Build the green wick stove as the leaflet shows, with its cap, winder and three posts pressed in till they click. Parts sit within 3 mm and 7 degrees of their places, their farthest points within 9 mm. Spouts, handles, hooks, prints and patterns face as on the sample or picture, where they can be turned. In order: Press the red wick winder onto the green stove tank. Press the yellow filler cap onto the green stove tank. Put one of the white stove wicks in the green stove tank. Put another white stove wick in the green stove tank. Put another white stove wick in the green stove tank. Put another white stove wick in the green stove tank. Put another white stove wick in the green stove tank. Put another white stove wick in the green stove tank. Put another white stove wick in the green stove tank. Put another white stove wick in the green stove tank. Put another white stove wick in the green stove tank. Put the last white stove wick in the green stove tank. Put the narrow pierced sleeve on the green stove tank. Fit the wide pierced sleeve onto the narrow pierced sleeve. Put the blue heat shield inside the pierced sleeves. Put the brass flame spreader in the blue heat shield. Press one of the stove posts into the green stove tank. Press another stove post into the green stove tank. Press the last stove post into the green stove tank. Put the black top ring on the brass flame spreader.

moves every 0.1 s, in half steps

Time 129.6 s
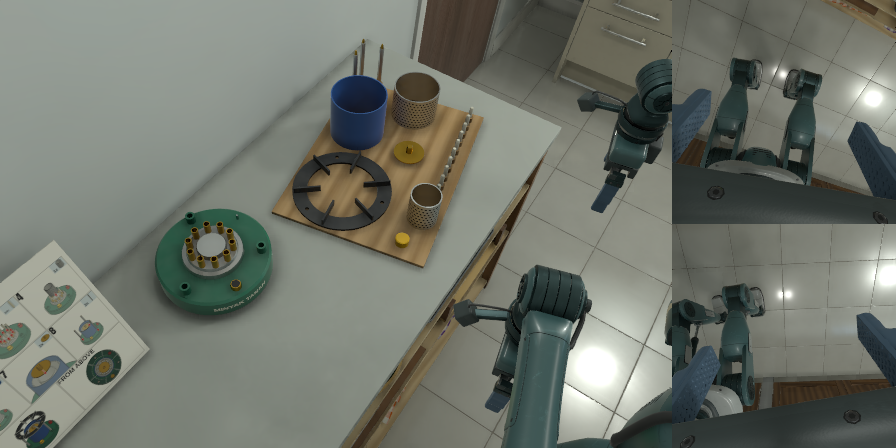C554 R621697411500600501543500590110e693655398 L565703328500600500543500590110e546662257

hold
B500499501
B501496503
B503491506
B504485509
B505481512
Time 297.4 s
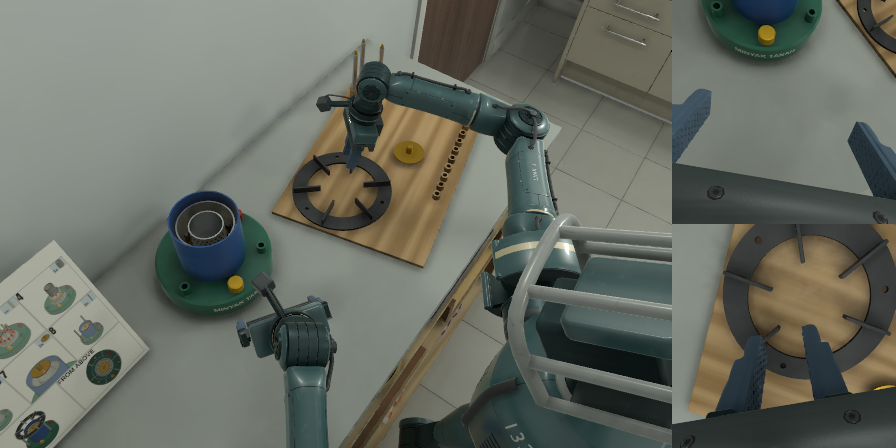C554 R514746469482598497484500599030e596704450 L479719359476576561593500537110e502688252

R578536572
R578538569501500499500
R580538570500500497500e537504491
R578538572e530506493
R577540570500500497500
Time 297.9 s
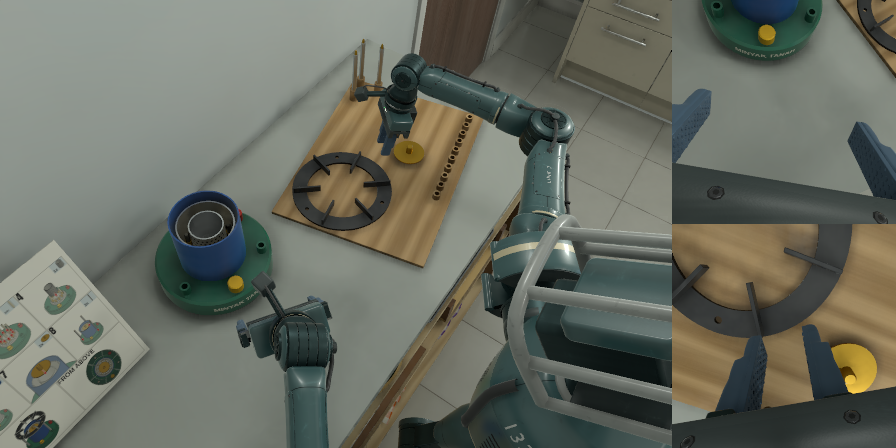C554 R535756488484599497484501599030e606705447 L479719359476576561593500537110e502688252

R575542569503500497500
R573546563
R563546556
R541540538
R520532520
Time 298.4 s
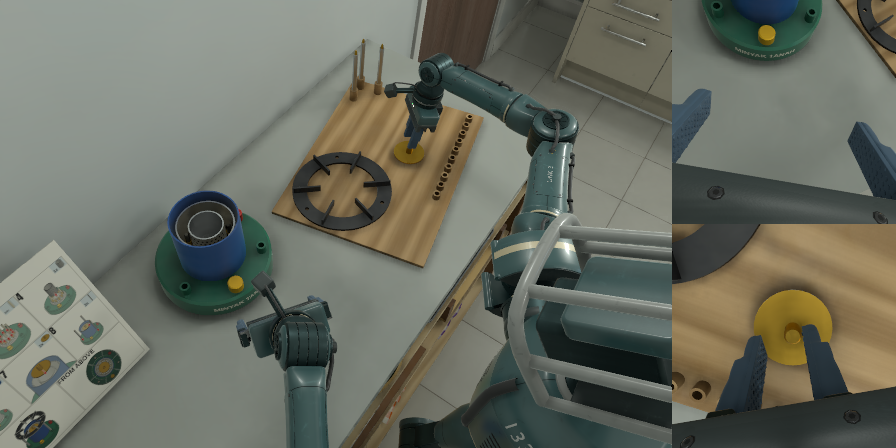C554 R552766502485599498484500599030e608705447 L479719359476576561593500537110e502688252

R506518506
hold
R500500500
hold
R499502501
R497516500500502497500
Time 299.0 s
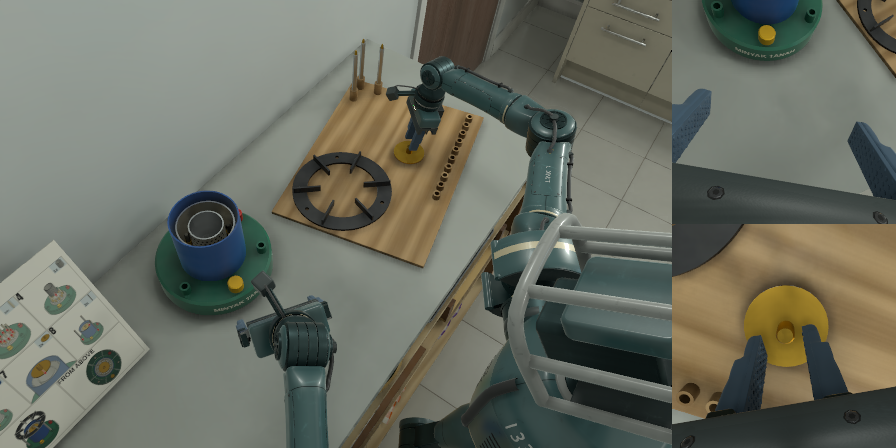C554 R553770504485599498484500599030e608705447 L479719359476576561593500537110e502688252

R496530501501502496500
R499532501
R500528500500500500470
R500518500
hold
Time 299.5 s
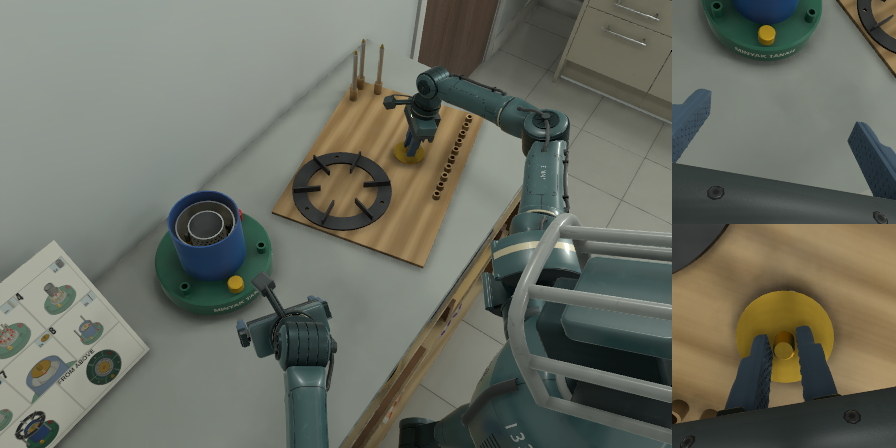C554 R553777504487599498485500599017e606705447 L479719359476576561593500537110e502688252

hold
R500496500
R499484499
R491470494
R472454478
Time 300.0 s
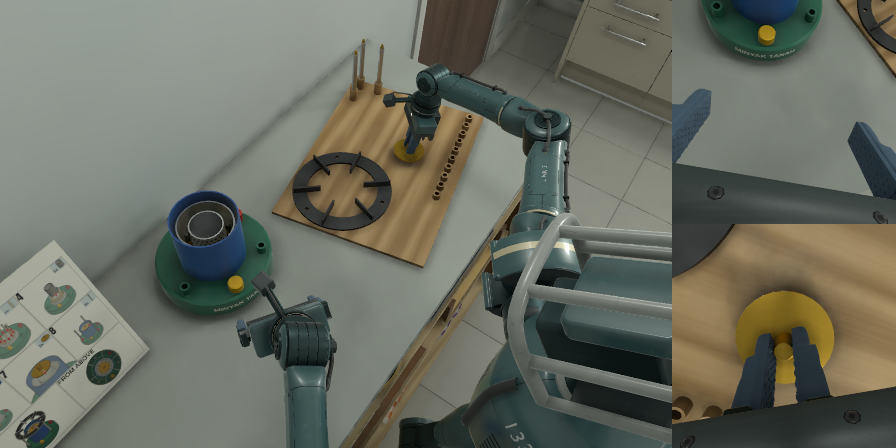C554 R552774504487599498485500599015e606705447 L479719359476576561593500537110e502688252

R449444461
R432442450
R423446444
R419450440
R419452440
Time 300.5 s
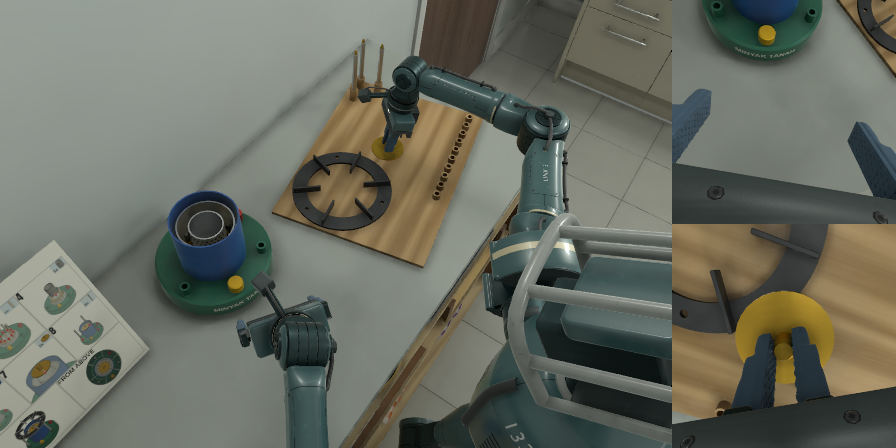C554 R535759491487599499485499599015e603704448 L479719359476576561593500537110e502688252

R418452438
R419452440
R419454440
R416456440
R415458438
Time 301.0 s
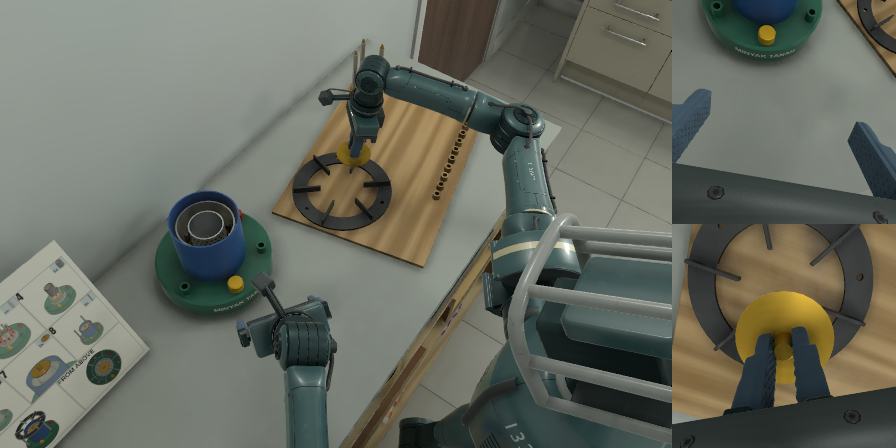C554 R515748476487599499485499599015e590704450 L479719359476576561593500537110e502688252

R415460438
R416460437
R416464437e421490492 Le500500500
R415466438499498501500
R412466438
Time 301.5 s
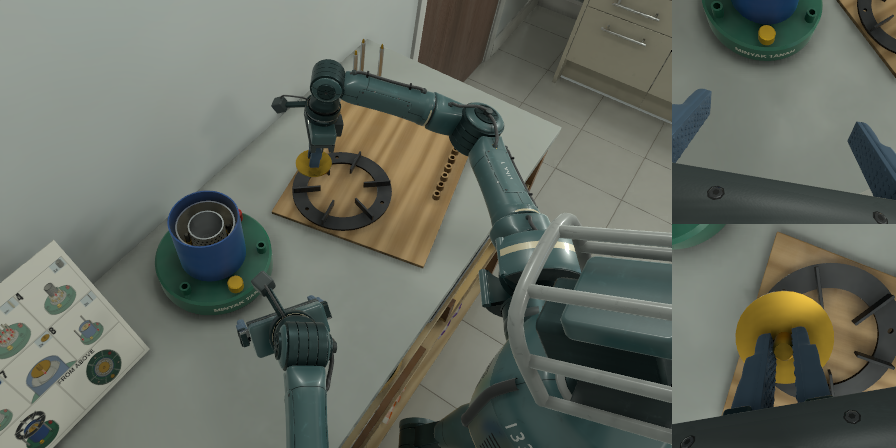C554 R490737458486599498485500599015e570703449 L479719359476576561593500537110e502688252

R413472437
R413474434
R412474436
R412476436
R412478436
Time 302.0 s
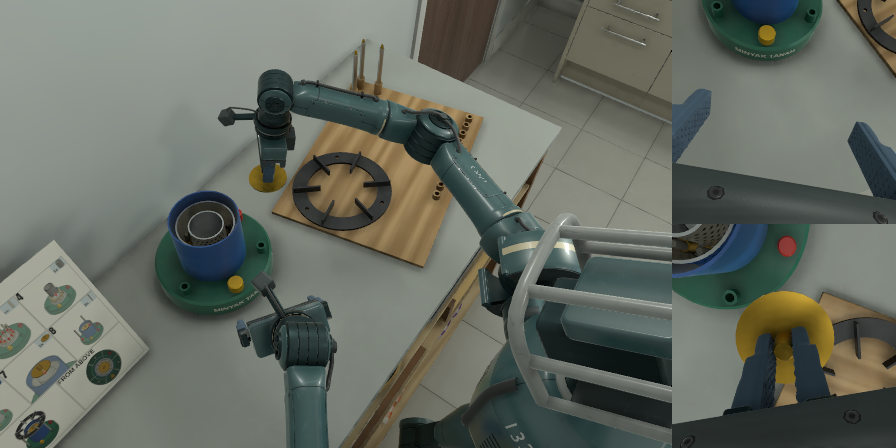C554 R467730441486599498485500599015e546700440 L479719359476576561593500537110e502688252

R410482434
R410486434e417474430
R412496436
R420512444
R435530452
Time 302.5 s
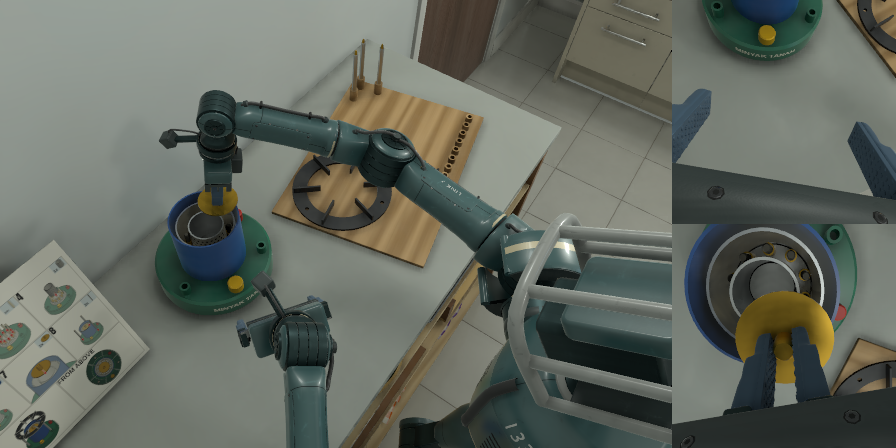C554 R447728426486599498484500599015e525695421 L479719359476576561593500537110e502688252

R460538472
R483532489
R496520499
hold
hold
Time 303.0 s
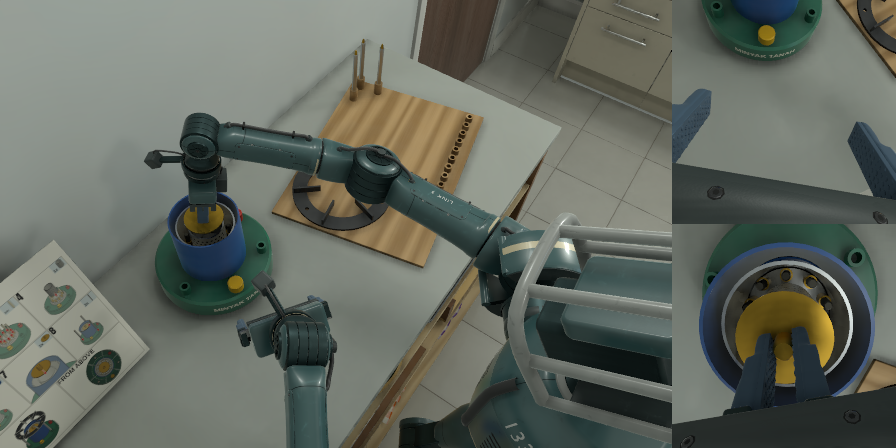C554 R439735421486599498485500599015e520697415 L479719359476576561593500537110e502688252

hold
R501508501
R500518500
R499522501
R500520500
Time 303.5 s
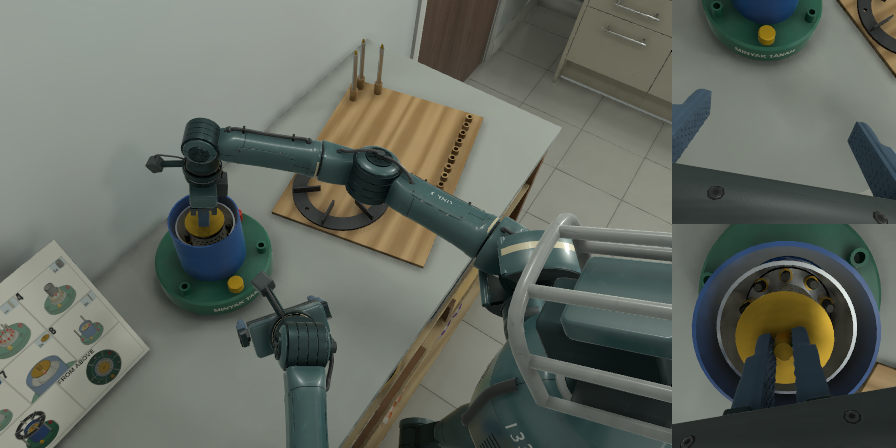C554 R439738421486599498484500599015e520699416 L479719359476576561593500537110e502688252

R500518500
R500516500
R500510500
hold
hold
R500502500500500497512
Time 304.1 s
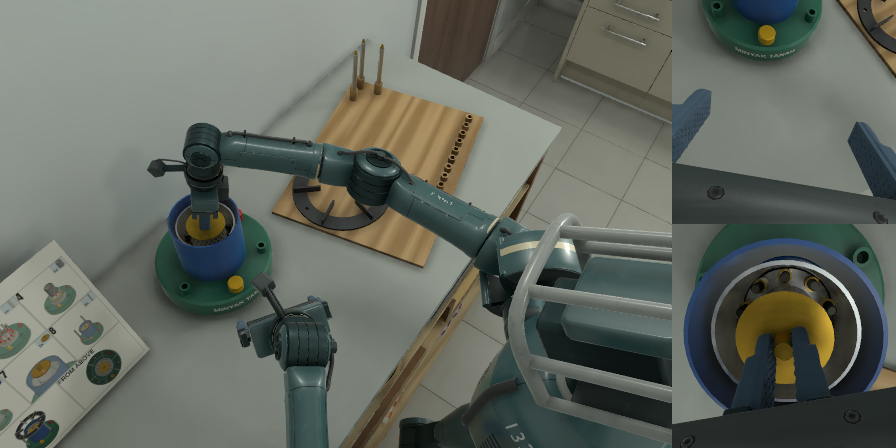C554 R439741421486599498484500599015e521700417 L479719359476576561593500537110e502688252

hold
R500498500500500500500
R500494500
R500484500
R500472500
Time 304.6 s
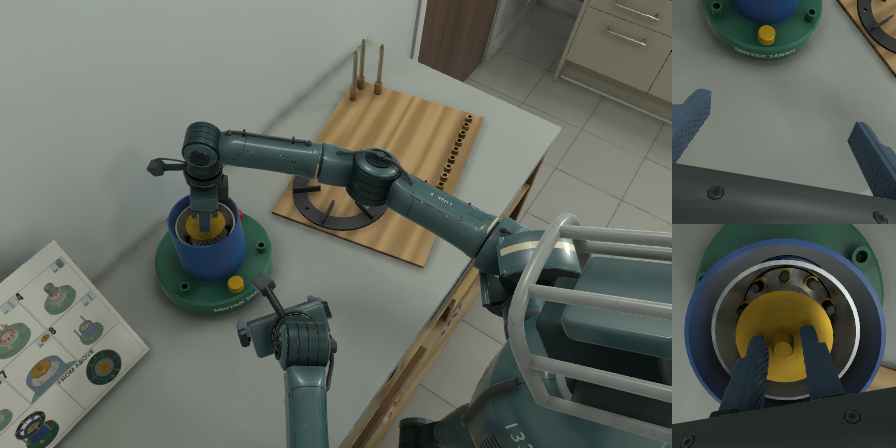C554 R439740421486599498484500599027e520699416 L479719359476576561593500537110e502688252

R507458504
R516454513
R540462531500508503500
R564474549500516506500e569502584
R584488563500520506500e591508595
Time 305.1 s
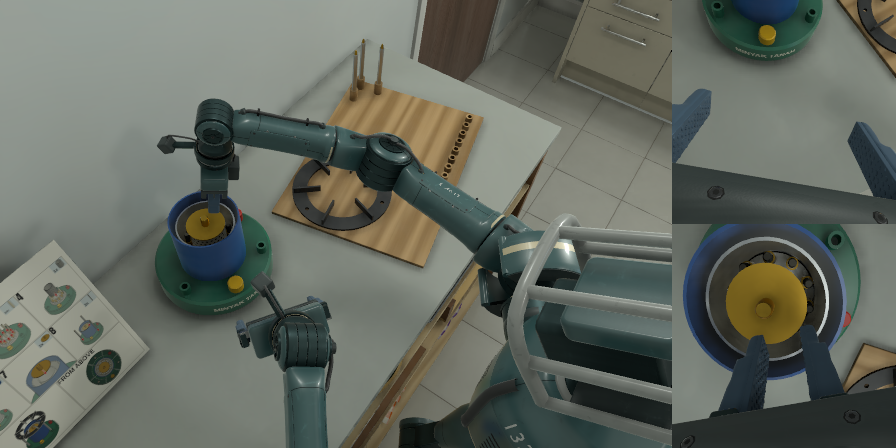C554 R447730427484599499490499599027e528697425 L479719358476576561593500537110e502688252

R588496564499522507500
R588500564499520507500
R590500566499518504500
R588500567499518504500
R588500567499518504500
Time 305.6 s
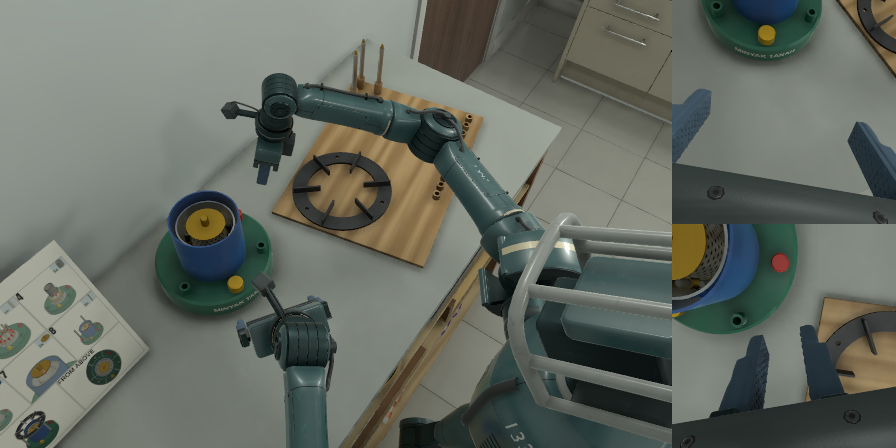C554 R470730444478598502508500600027e553701443 L479719359476576561593500537110e502688252

R588502567500516506500
R590500566500518506500
R588500567501522507500
R588500567501524507500
R588500567503522506500
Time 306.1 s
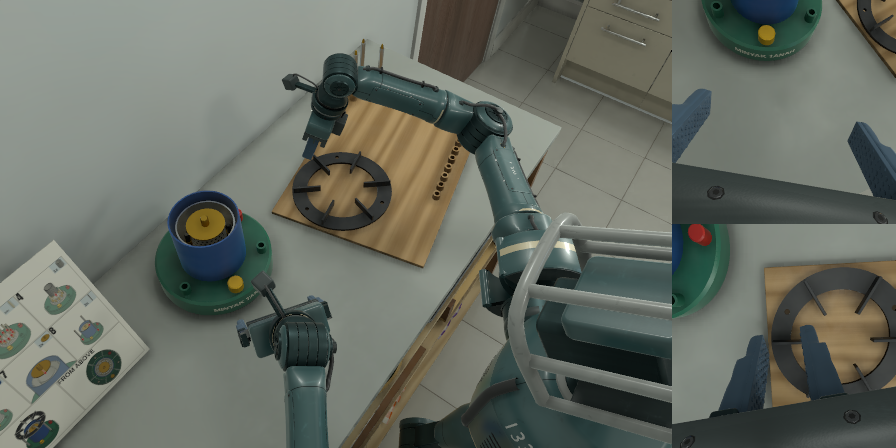C554 R493730462473596507526500597027e578703450 L479719359476576561593500537110e502688252

R588500567503522506500
R583500564501522507500
R577500559501520507500e569508495
R557500545501514504500e549508495
R536500529501508501500e528506497
